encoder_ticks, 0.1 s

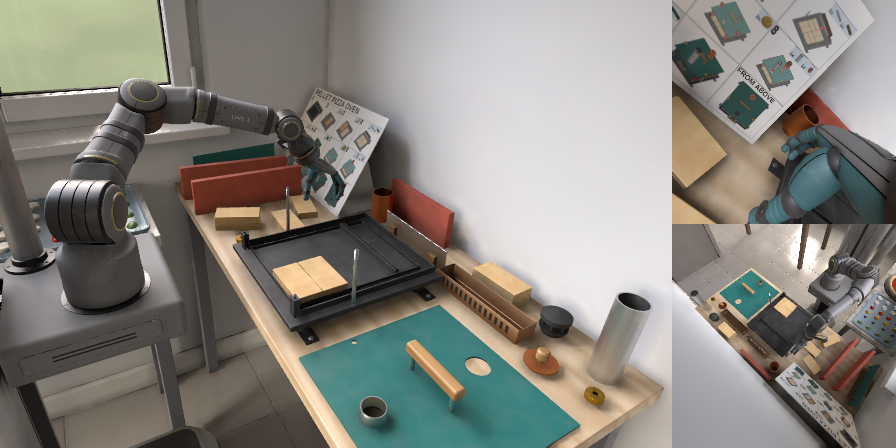R joints 117 -61 111 84 59 42 -4, 591 158 93, -8 0 -100, 99 -15 -7, 70, tips 13 -2 105, 18 81 105, 4 80 105. Torso joints 516. Base. Camera 70 -790 601, 45 75 -48, 87 -50 4
3382,1357,3314,3009,2720,2523,2005,70,13,-2,105,18,81,105,4,80,105,516,0,0,2048

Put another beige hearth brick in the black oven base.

3329,1261,3278,2901,2693,2556,2201,70,13,-2,105,18,81,105,4,80,105,516,0,0,2048
